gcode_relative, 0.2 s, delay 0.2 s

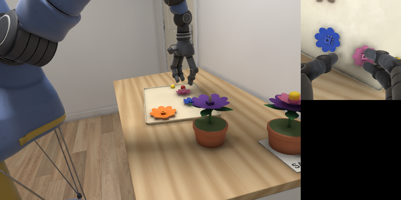R 607 -453 95, -3 0 -100, 41 91 -1, 52, tips 0 -38 177, 15 36 178, -15 37 178. Camera -220 -896 400, 72 57 -39, 58 -80 -11

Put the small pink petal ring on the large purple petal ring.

G91 G1 X10.1 Y8.7 Z-7.6 A-0.1 B0.0 C0.5 S51.9
